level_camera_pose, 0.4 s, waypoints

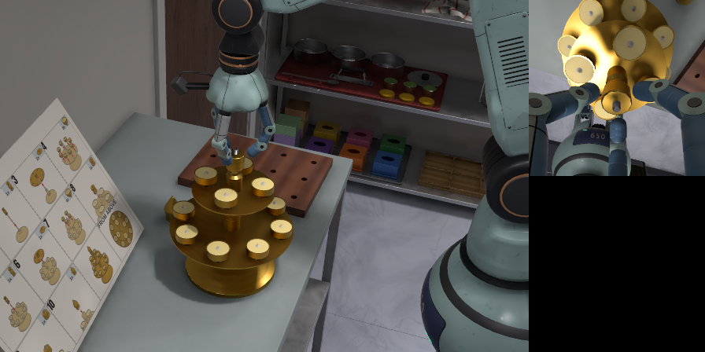R -8 645 1005, 1 100 0, 44 0 90, 38, tips 0 -27 146, 24 12 146, -22 15 147. Base. Camera 901, 3 57 82, 100 -6 0
R498661501501600500544500590038t500500500i500500500m500500500 B500500500

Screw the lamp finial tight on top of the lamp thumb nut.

R489658512501600499532500595053t500492500i506505500m492503500
